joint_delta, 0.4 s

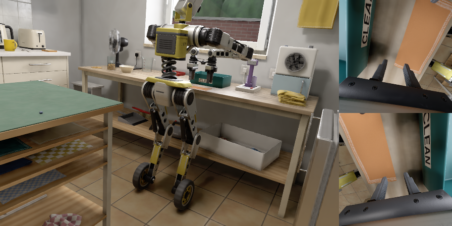R joints 72 29 -90 104 73 -86 -15, 396 -74 836, 0 0 -100, 100 2 0, 44. L joints 74 30 -92 105 74 -84 -9, 394 80 836, 0 0 -100, -100 -8 0, 44. Torso joints 398. Base. Camera -1403 -869 1121, 81 51 -28, 55 -83 8

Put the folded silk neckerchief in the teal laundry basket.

R475497488490493512497498 L477504486495494516465497
